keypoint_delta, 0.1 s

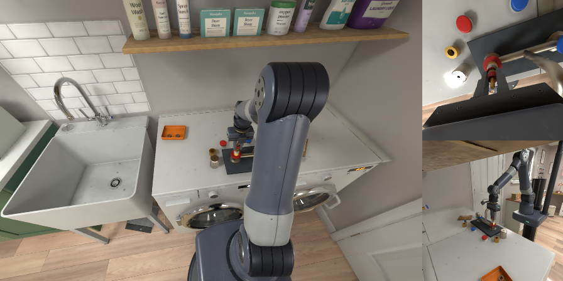R 129 598 491, 0 100 0, 99 0 12, 18. Camera 722, 0 75 67, 100 0 0

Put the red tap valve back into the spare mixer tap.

R500504500509499501489499498
